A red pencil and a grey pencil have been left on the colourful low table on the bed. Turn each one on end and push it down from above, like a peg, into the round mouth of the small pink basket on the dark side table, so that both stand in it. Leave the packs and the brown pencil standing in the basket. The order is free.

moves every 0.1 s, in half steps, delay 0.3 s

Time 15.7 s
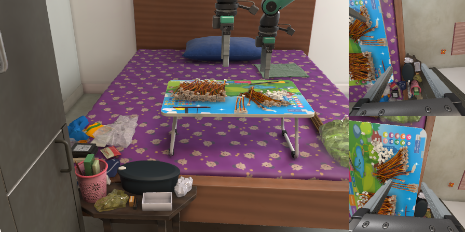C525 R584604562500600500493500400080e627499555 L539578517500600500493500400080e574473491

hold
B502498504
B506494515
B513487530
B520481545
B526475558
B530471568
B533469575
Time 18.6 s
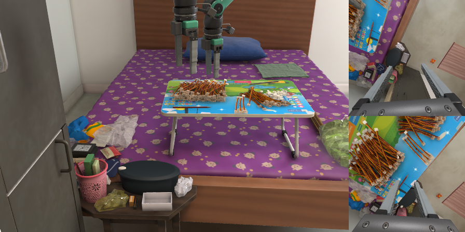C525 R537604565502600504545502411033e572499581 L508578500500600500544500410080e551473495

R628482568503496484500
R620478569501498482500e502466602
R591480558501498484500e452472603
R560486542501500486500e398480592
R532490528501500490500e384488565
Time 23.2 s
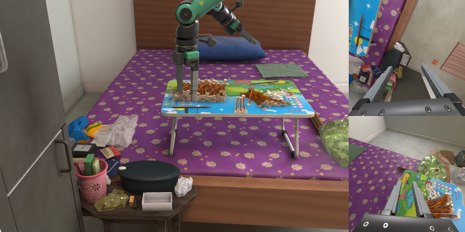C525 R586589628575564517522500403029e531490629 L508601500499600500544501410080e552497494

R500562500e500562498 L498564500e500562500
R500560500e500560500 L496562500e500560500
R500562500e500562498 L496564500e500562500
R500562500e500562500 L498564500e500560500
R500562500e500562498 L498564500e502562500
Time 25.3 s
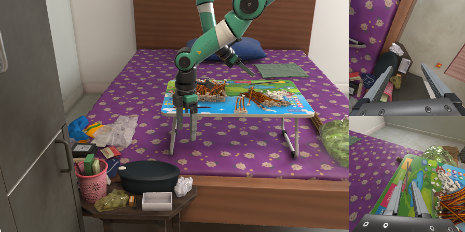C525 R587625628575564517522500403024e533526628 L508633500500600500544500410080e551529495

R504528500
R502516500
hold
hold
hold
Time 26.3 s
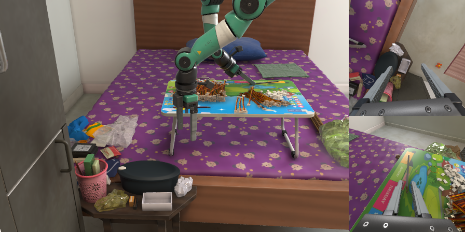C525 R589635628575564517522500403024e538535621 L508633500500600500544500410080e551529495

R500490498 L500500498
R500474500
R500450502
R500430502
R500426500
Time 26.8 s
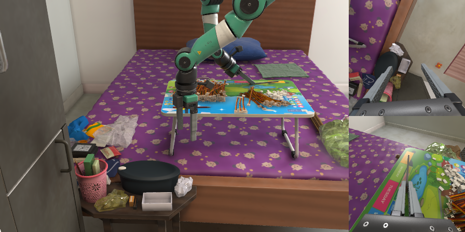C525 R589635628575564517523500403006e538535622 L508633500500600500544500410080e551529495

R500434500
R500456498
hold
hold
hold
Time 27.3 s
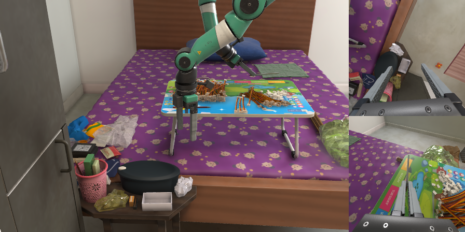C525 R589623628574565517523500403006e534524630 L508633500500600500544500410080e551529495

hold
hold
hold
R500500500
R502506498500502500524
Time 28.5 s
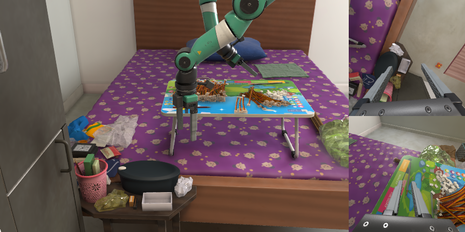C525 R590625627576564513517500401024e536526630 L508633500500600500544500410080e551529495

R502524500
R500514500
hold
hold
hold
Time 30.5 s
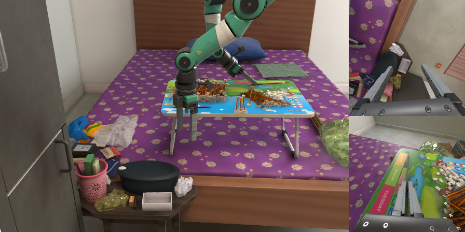C525 R592635626577564509512500401006e542535623 L508633500500600500544500410080e551529495

R500428500
R500444500
hold
hold
R502496500
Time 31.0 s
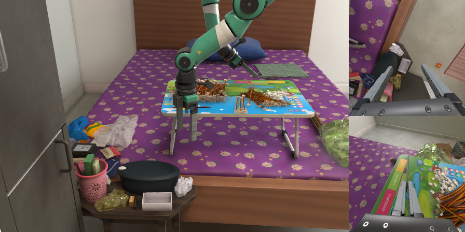C525 R592624626576564509512500401006e538525632 L508633500500600500544500410080e551529495

hold
hold
B501500501
B508504508
B520510521
B534518536
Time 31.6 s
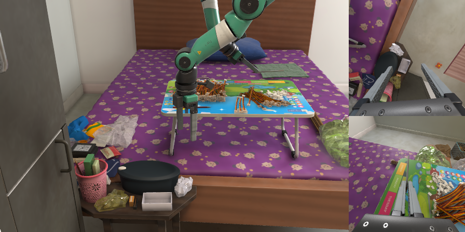C525 R592620626576564509512500401006e537522634 L508633500500600500544500410080e551529495

R494502492 B546525548
B552529555
B553529557
B548526552
B539521542
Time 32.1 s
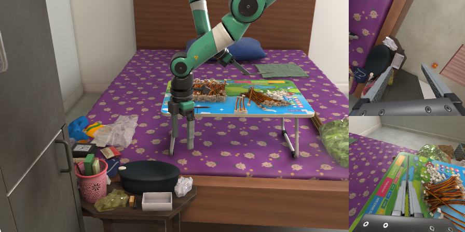C525 R576620616575564515520500402006e521522618 L503633483500600500552500415080e546529481

B526514528
B512506513
hold
hold
hold
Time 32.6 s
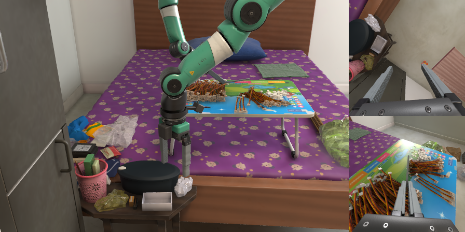C525 R548620590572564528536500407006e493522585 L498633448500600500565500424080e542529454

hold
hold
hold
R513498479498504502500
R529496454494508504500
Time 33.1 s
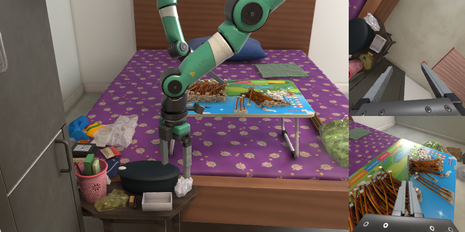C525 R548620591572564528536500407006e493522585 L499633448500600500566500425080e542529453

R549490419490514507500
R561486393485518509500
R564480374481524511500
R560476363479528515500
R549472359475530519500
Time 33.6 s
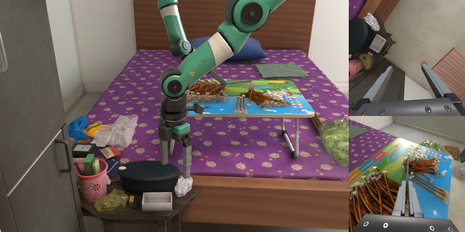C525 R551620585571566524533498406006e494522585 L499633448500600500566500425080e541529453

R537472356475532523500
R514476363474532529500
R492484371474532534500
R466494392475530543500
R445504411479526547500
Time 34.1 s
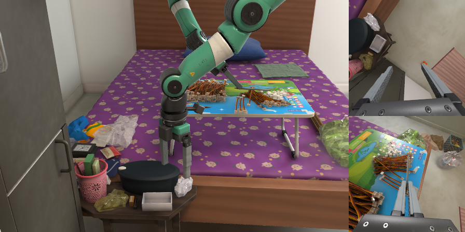C525 R562615559566575502517487402006e501522591 L499633448500600500566500425080e541529453

R428512430483522551500
R417516441487520553500
R409516448491518556500
R404516456493518556500
R396514460497516556500
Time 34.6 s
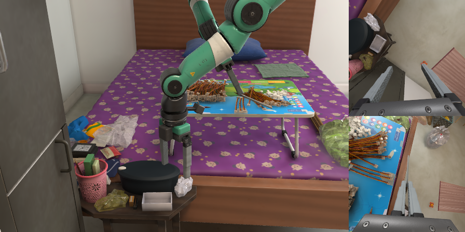C525 R557614537542588478504475403006e521522598 L499633448500600500566500425080e541529453

R390510463499516556500
R382506465503516556500
R374502466505516556500
R362498470509516555500
R355492471511516553500e568552410
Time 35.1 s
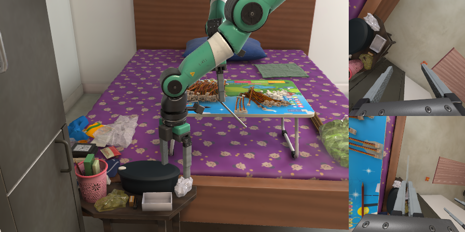C525 R538617528504595471502470404006e546524596 L499633448500600500566500425080e541529453

R361490476511514545500e575552386
R373488482512512539500e563548388
R379486487510512535500
R370482490512510533500
R358478491512510533500
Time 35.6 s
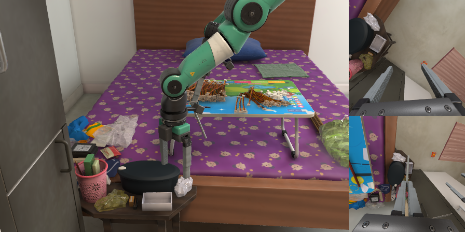C525 R511616521467591477501475403006e564533580 L498633448500600500566500425080e541529453

R352474491514510533500
R350472493512510531500
R350470497512510531500
R352468499512508527500
R354466499514508527500
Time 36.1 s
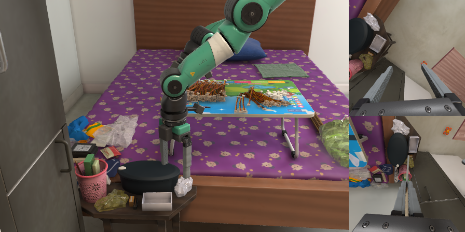C525 R485612518445582487498483401006e567543560 L499633448500600500566500425080e541529453

R362464502513506523500
R384470501511504519500
R414476501507502512500
R450486501506502508500
hold
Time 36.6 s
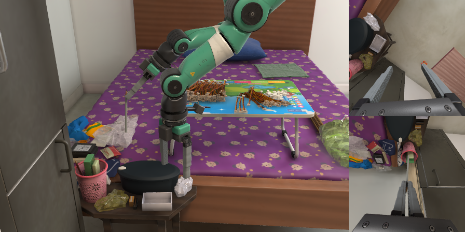C525 R456606518430571497495491401006e553552546 L499633448500600500566500425080e542529453

hold
hold
hold
R500502500 L500502500
R500512500e500510500 L500510500e500510500
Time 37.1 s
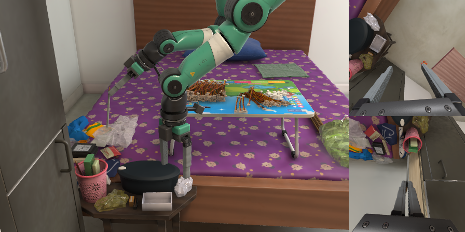C525 R444603518425567501494495400006e546554542 L499633448500600500566500425080e542529453

R500526500e500526500 L500526500e500524500
R500544500e500542500 L500544500e502546500
R500560500e500554500 L498562500e508562500
R500570500e500560500 L500572500e510570501
R500570500e500560500 L498572500e508570500
R500566500e500560500 L498568500e504566500
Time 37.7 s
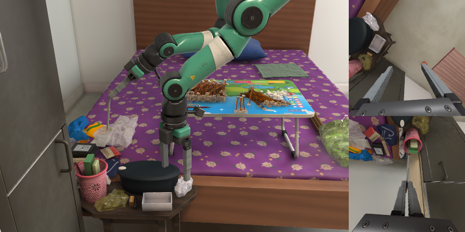C525 R444606518425567501494495400006e546557542 L499637448500600500566500425080e542532453

R500562500e500560500 L496564500e502562500
R500560500e500560500 L496562500e500560500
R500562500e500560500 L498564500e500560500
R500558500e500560500 L498560500e498558500
R500546500e502558500 L498548500e490546499
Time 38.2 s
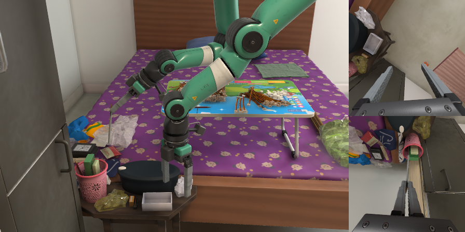C525 R444620518425567501494495400006e546569542 L499650448499600500566501425080e543546453

R500528500e502540500 L498530500e490528499
Le492512500
hold
hold
R488508495502500500500
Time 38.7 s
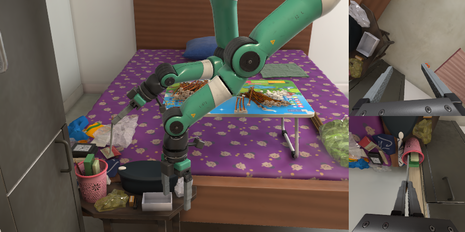C525 R444630518425567501494495400006e546581542 L499661448500600500566500425080e542556453

R477516491
R463532486506500500500
R459548483506500500500
R465564488
R474574492
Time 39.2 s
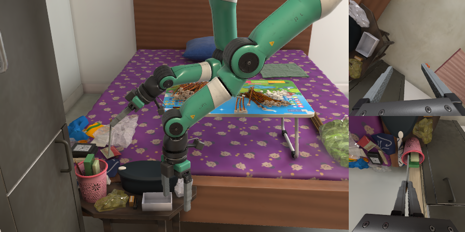C525 R442632518425567502494495400006e544582541 L499661448500600500566500425080e541557453

R484580497 L500500500
R490582499
R492582500500500500500
R490582499
R490582499
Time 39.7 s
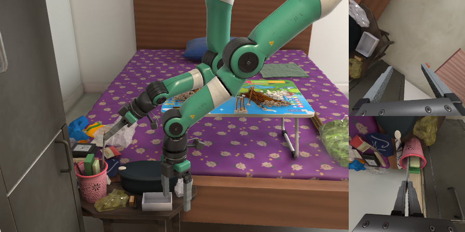C525 R436645516425566503494498400006e536583537 L499661448500600500566500425080e541556453

R490580499
R492572500
R494562500
R496548500
R498534500
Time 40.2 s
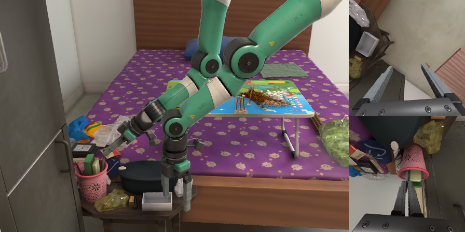C525 R434661516425566504494498400006e526582533 L499661448500600500566500425080e542557453

R500520498
hold
hold
hold
hold
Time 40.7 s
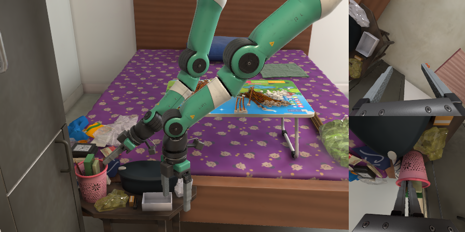C525 R433669516425566503494498400006e515580528 L499661448500600500566500425080e542557453

hold
hold
R500500502
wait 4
R502500500500500500513
R504498502
R502490506502502502500
R502480508
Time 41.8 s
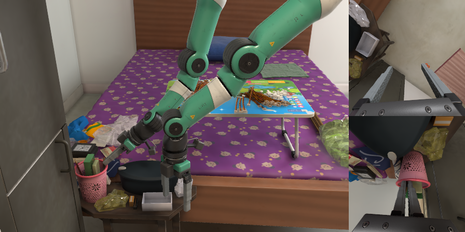C525 R433669516425566503494498400006e514580528 L499661448500600500566500425080e542557453

R502466506
R506456502498502502500
R510442499486510501500
R516434493470520502500
R521430491450536503500
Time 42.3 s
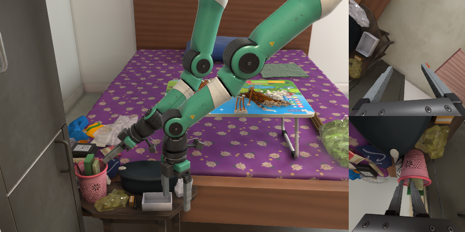C525 R433666517425565505493499400019e518581530 L499661448500600500566500425080e542557453

R525432491434546504500
R528438494424554501500
R532444494418556499509
R537452492416556495500
R539456492416556493500
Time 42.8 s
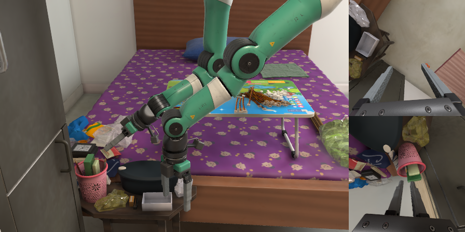C525 R437653516424565502474472408019e532583535 L499661448500600500566500425080e542557453

R541458490418556491500
R541458490419556489500
R543458491419554487500
R543460491417554485500
R545458491417554483500
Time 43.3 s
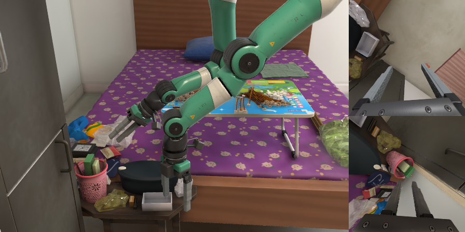C525 R445643515426567493443432453028e543582540 L499661448500600500566500425080e542557453

R545458491417554481500
R545458491419554479500
R545458491419554477500
R545456491419554475500
R545454489419554473500
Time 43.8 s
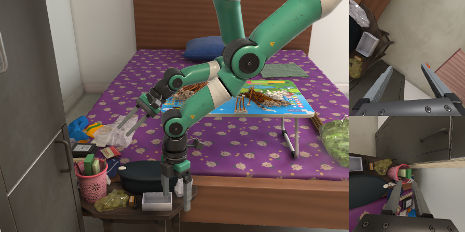C525 R454635513429568482430432520028e553580543 L499661448500600500566500425080e542557453

R545454489419554473500
R545456489423552473500
R537462490435544476500
R529472492449534481500
R516482495469520488500
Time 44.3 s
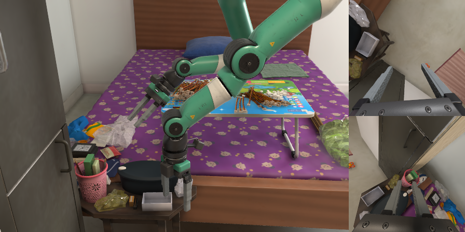C525 R463626511432567470439471574028e563576543 L499661448500600500566500425080e542557453

hold
hold
hold
R500500500
hold
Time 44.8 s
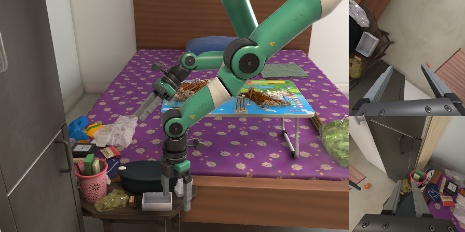C525 R467621510432565464453500588028e569574542 L499661448500600500566500425080e542557453

B498500496
B492503487
B484506472
B476510457
B469513443
B463515433
B459517426
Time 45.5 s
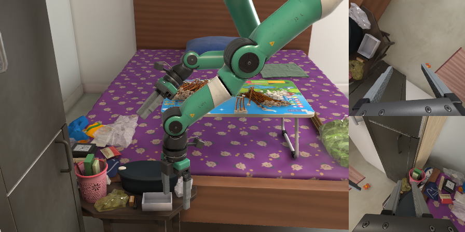C525 R470621514431564467456500590028e573574543 L499661451500600500563500422080e543557455

B457519422
B457519422
B459518425
B463516431
B468514440
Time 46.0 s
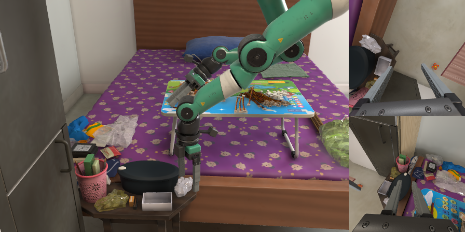C525 R496621541425564484478500598028e602574545 L510661473500600500543500410080e553557467

B474511452
B482507467
B491504482
hold
hold
